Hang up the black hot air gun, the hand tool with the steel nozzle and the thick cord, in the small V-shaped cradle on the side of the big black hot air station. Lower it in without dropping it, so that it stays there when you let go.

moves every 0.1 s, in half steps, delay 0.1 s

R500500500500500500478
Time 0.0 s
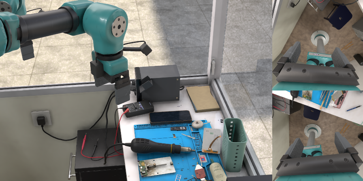C534 R479644470500600500557500418094 L399655549500600500556500417094

R501510510502502498500
R505524524501506494500
R508542539503510490500
R510554553504514485500
R511562561504518481500
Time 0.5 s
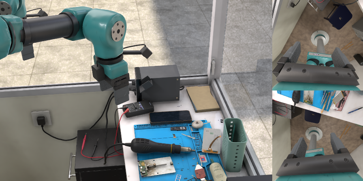C534 R480650477505600502552499414072 L399655549500600500556500417094

R513570565506518479500
R513574567506518481500
R513576567506518481500
R513576567506518479500
R513576563506520479500
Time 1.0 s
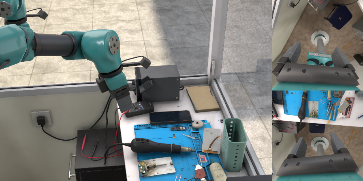C534 R484670495524597503535495407072 L399655549500600500556500417094

R513578563506520479500
R513578561506518479500
R512580559506518479500
R512582557508518479500
R512584553508518479500
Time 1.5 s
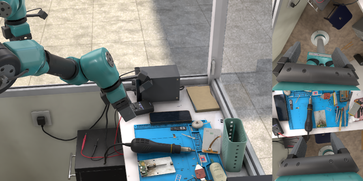C534 R487692512542591502516494402072 L399655549500600500556500417094

R512586551506520479500
R511588547506520479500
R510588541506518479500
R509584531506516481500
R507578523504514485500
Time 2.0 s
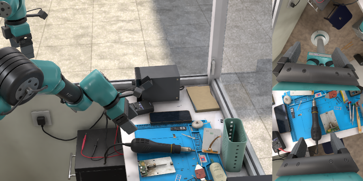C534 R490716524558581497498498400072 L399655549500600500556500417094

R505564513503510490500
R503546506
R502526502
R500510500
hold
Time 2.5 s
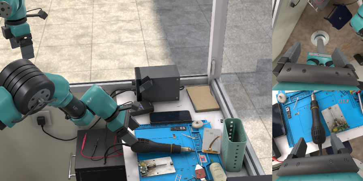C534 R491729527563577495492500400072 L399655549500600500556500417094

hold
R502504500
R518522498
R534544496
R544558495
R546560497
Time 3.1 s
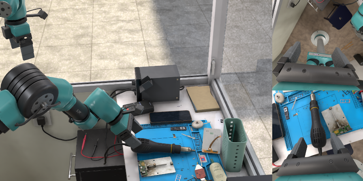C534 R496735526563578495492500400072 L399655549500600500556500417094

R534546498
R520526498
R508510499
hold
hold
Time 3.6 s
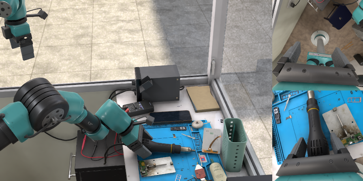C534 R503744526563577495492500400072 L399655549500600500556500417094

hold
R500500500500500500460
R500500500500500500460
R500500500500500500460
R500500500500500500460
R500500500500500500490
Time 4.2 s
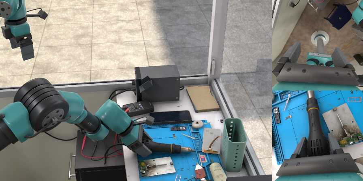C534 R503744526563577495492500400058 L399655549500600500556500417094

R500500500500500500490
R500490502500500498490
R498472504502500496500
R493452513505496489500
R487440526510494481500
R482436540513492474500
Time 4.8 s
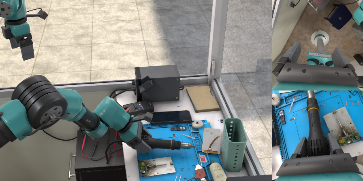C534 R502739527566575497493502400057 L399655549500600500556500417094

R476438553515490470500
R470446562515490470500
R467454570515490470500
R466460572515490470500
R468464574517490468500
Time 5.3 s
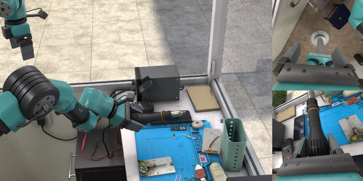C534 R495723542583555512504515401057 L399655549500600500556500417094

R468468576517490468500
R468474580515490470500
R474478577515490470500
R478484575515492472500
R483488564512492477500
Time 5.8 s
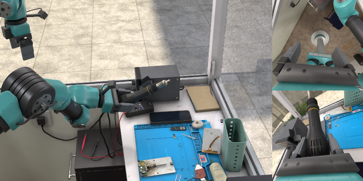C534 R486715565594523527520527406057 L399655549500600500556500417094

R489492549508494481500
R495496531507496487500
R498498514
R500498502502500498500
hold
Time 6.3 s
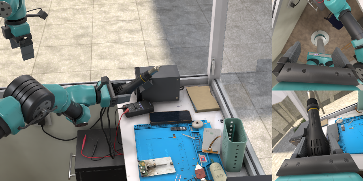C534 R484713575594511531527529408057 L399655549500600500556500417094

hold
R498498516
R496498535500500500500
R491502551500500502500
R492504559500498504500
R495512563500498504500
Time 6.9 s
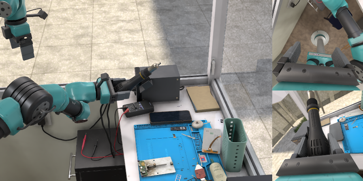C534 R483713582594512531526529408057 L399655549500600500556500417094

R502520556500500504500
R512530537500500502500
R520530518
R521528506
R516524502
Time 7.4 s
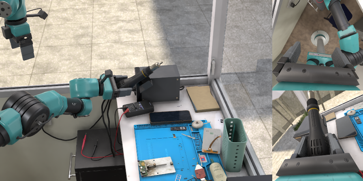C534 R485719594593516532526530408057 L399655549500600500556500417094

R514518500
R510514501
R508512501
R506510501
R504508500
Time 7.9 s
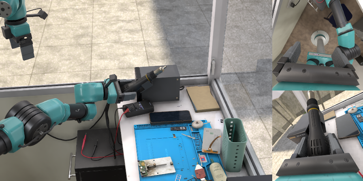C534 R489724594593516532526530408057 L399655549500600500556500417094

R502504500
hold
R500502500
hold
hold
hold
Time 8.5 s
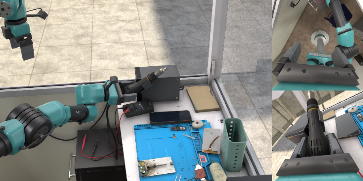C534 R489726594594515532526530408057 L399655549500600500556500417094

hold
R500500500500500500516
hold
hold
hold
R490498497
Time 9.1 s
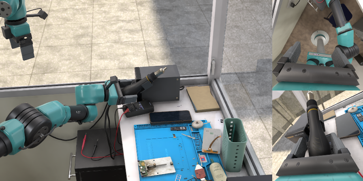C534 R489726594594515532526530408073 L399655549500600500556500417094

R469492489
R444478482
R425464474
R427454474
R442450480
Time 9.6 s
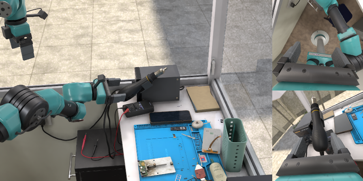C534 R474719589594515532527530408073 L399655549500600500556500417094

R466464488
R485482496
hold
R500500500
hold
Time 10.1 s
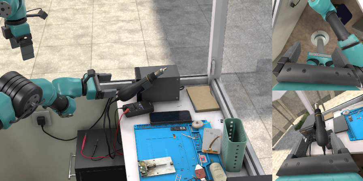C534 R469714588594515532526530408073 L399655549500600500556500417094

hold
hold
hold
hold
hold
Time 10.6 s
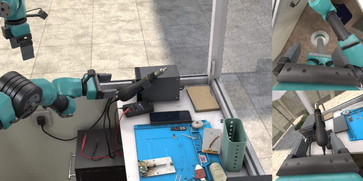C534 R469714588594515532526530408073 L399655549500600500556500417094

hold
hold
hold
hold
hold
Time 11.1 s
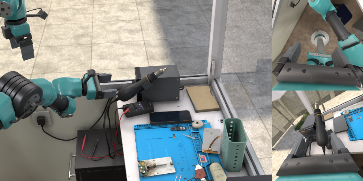C534 R469714588594515532526530408073 L399655549500600500556500417094

done
